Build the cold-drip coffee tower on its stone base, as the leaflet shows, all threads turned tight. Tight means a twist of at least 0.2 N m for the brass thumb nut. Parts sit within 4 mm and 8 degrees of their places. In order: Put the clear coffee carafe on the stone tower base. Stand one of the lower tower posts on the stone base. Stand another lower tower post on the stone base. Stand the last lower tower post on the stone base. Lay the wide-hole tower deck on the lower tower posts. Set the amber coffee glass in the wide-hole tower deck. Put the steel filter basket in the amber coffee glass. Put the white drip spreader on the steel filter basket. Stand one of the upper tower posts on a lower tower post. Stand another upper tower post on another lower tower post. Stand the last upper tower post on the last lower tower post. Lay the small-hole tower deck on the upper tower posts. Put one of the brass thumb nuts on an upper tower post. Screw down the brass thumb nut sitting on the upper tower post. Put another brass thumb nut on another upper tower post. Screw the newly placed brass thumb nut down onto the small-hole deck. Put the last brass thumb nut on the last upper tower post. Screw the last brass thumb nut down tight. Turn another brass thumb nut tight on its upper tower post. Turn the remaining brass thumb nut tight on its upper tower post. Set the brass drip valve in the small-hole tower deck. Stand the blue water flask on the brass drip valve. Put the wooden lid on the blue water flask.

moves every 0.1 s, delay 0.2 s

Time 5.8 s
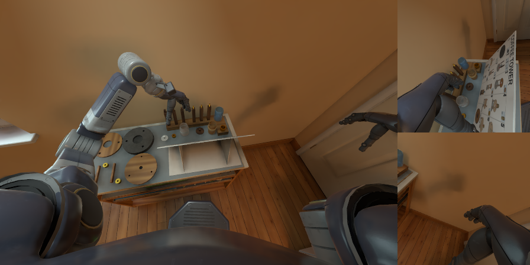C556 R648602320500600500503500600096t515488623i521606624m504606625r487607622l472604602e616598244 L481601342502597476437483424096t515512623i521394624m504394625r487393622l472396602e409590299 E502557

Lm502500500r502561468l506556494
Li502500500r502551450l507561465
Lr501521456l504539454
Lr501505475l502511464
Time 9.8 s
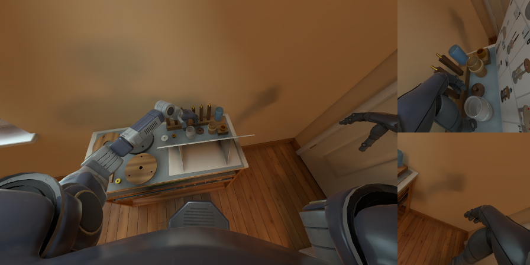C556 R648602320500600500503500600096t515488623i521606624m504606625r487607622l472604602e616598244 L488657369500600500424500435064t515492624i524414625m506414625r490460566l479461559e420606291 E502557

L498516499e503503499
L499509499
hold
hold
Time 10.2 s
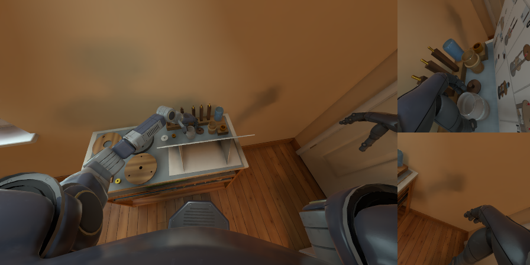C556 R648602320500600500503500600096t515488623i521606624m504606625r487607622l472604602e616597244 L488664369500600500424500435064t515492624i524414625m506414625r490460566l479461559e421607291 E502557

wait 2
Lt500496500i500504500m500504500
Lt500495500i500505500m500505500
Lt500495500i500505500m500505500
Lt500495500i500505500m501505500
Lt500496500i500505500m501505500
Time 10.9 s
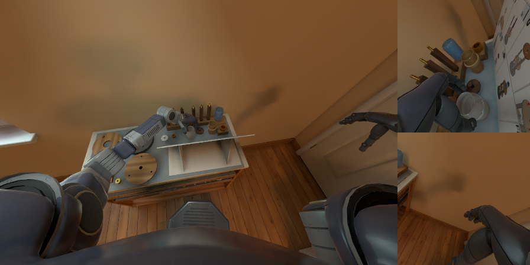C556 R648602320500600500503500600096t515488623i521606624m504606625r487607622l472604602e616597244 L488664369500600500424500435057t515489624i524418625m506418625r490460566l479461559e421608291 E502557

Lt500496500i500505500m500505500
Lt500496500i500505500m500505500
Lt500496500i500505500m500505500
Lt500501500i500505500m500505500
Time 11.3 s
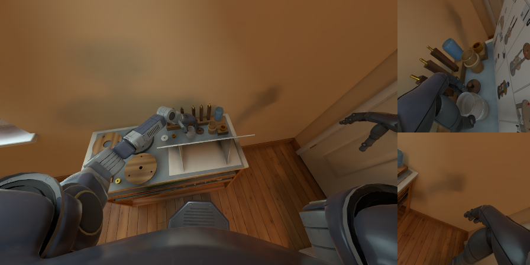C556 R648602320500600500503500600096t515488623i521606624m504606625r487607622l472604602e616597244 L488664369500600500424500435046t515484624i524423625m506423625r490460566l479461559e421608291 E502557

Lt500497500i500502500m500502500
Lt500489498i499504499m500503498r500500498l500500498
Lt501481497i499506499m500505498r500500497
L498497499t501481497m500507498l501500497
L497485499t501482497i499509498m500509498r500500497
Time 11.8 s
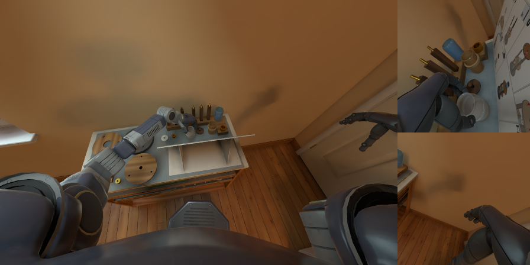C556 R648602320500600500503500600096t515488623i521606624m504606625r487607622l472604602e616598244 L488664369500600500424500435043t515483624i524426625m506426625r490460565l479461559e421608291 E502557

L492473498i499510498m499510497r500500497l501499497
L475473496500499500500
L457479494500498500500r500500497l500500498
L447488493500497499500l500500498e476500478
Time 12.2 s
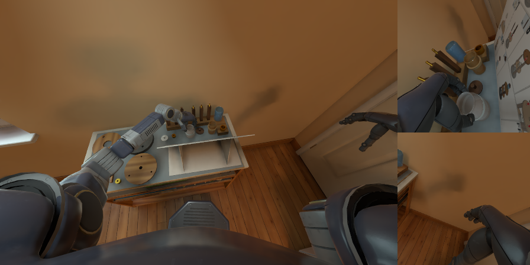C556 R648602320500600500503500600096t515488623i521606624m504606625r487607622l472604602e616597244 L485657368500600500424500435041t515482624i524426625m506426625r491460561l479460555e417606289 E502557

L445494492500497500500m500509498r500499497l500500498e478500476
L445497492499497500500e482500477
L445497493499496500500e484500479
L445497493500496500500r499499499l500499499e485499480
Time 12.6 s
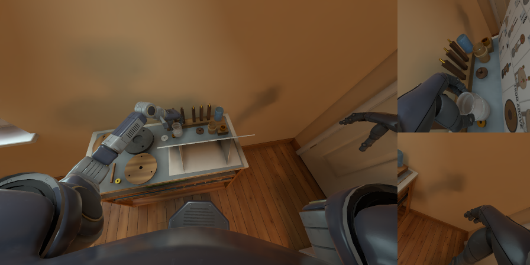C556 R648602320500600500503500600096t515488623i521606624m504606625r487607622l472604602e616598244 L463652365500600501427500431041t515482624i524426625m506426625r491459558l479460553e408607278 E502557

L445497493500497500500e487497482
L445497493500497500500e488496485
L445497493500497501500r500499499l500499499e488495487
L445496493500497501500e489494489
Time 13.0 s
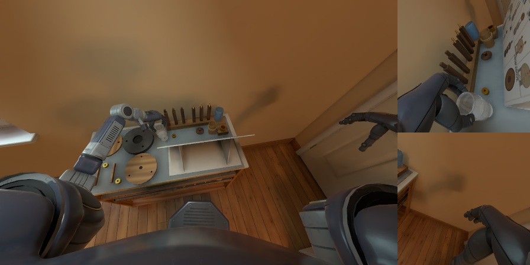C556 R648602320500600500503500600096t515488623i521606624m504606625r487607622l472604602e616598244 L435651362500600500432501427041t515482624i524426625m506426625r490458557l479459552e402607269 E502557

L446497493500497500500e490493491
L450501493500497500500e491493494
L456506494499497500500
L473512496
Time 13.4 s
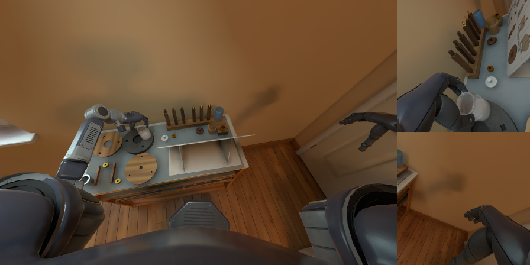C556 R648602320500600500503500600096t515488623i521606624m504606625r487607622l472604602e616598244 L414651359500600501435501424041t515482624i524426625m506426625r490458556l478458551e397604264 E502557

L490516498
L499511499500500501500
hold
hold
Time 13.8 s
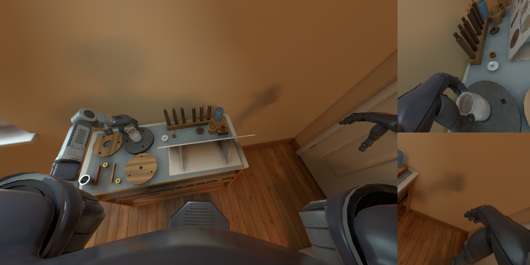C556 R648602320500600500503500600096t515488623i521606624m504606625r487607622l472604602e616598244 L405657358500600500436500423041t515482624i524426625m506426625r490458556l478458551e398604264 E502557

hold
hold
hold
hold
L501499499
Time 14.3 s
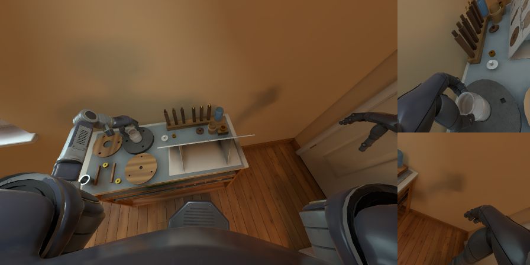C556 R648602320500600500503500600096t515488623i521606624m504606625r487607622l472604602e616598244 L405657358499600500436499423041t515482624i524426625m506426625r490458556l478458551e398604264 E502557

hold
hold
hold
L499500500
hold
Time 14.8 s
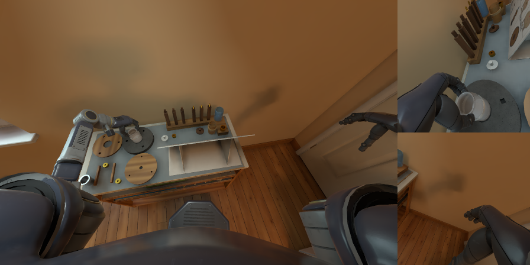C556 R648602320500600500503500600096t515488623i521606624m504606625r487607622l472604602e616598244 L405657358499600500436499423041t515482624i524426625m506426625r490458556l478458551e398605264 E502557

L499500500
L499501500
L499501500
L499501499
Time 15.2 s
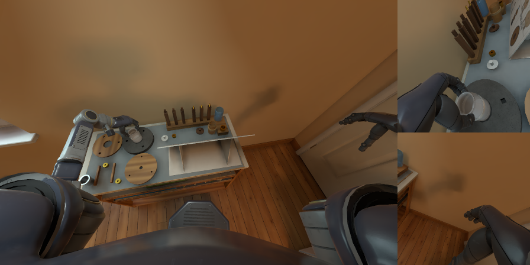C556 R648602320500600500503500600096t515488623i521606624m504606625r487607622l472604602e616598244 L405657359499600500436499423041t515482624i524426625m506426625r490458556l478458551e398604265 E502557

L500501499
L500501499
L500502498501500500500
L500503498
